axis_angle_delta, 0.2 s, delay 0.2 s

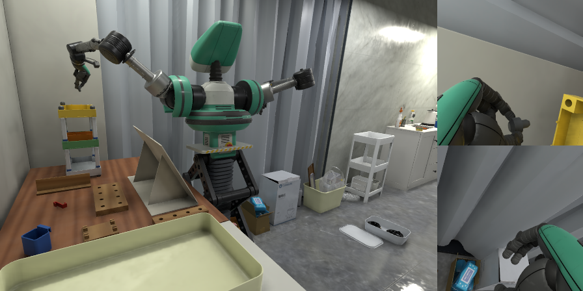R 303 -524 296, 1 0 -100, 91 -41 1, 36, tips 15 21 124, 24 73 126, 6 73 126, -10 40 66, -21 39 60. L 490 577 438, 27 38 -89, -84 54 -2, 7, tips 15 -32 124, 15 -63 125, 7 -45 62, -10 -43 56, -22 -42 51. Base. Camera -1011 601 479, 83 -50 -25, -51 -86 4

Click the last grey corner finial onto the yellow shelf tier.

right position: 0.0 0.0 0.0; gripper: 3.6; thumb: 0.0 0.0 0.0; index: 0.1 0.0 0.0; ring: 0.0 0.0 0.0; little: 0.0 0.0 0.0
left position: -0.7 -2.8 -3.4; rotation: 0.38 -0.35 -0.86 18.6; gripper: 0.0; thumb: 0.1 -1.5 -0.5; index: 0.2 1.4 -0.4; middle: 0.0 0.0 0.0; ring: 0.0 0.0 0.0; little: 0.0 0.0 0.0
base: 0.0 0.0 0.0
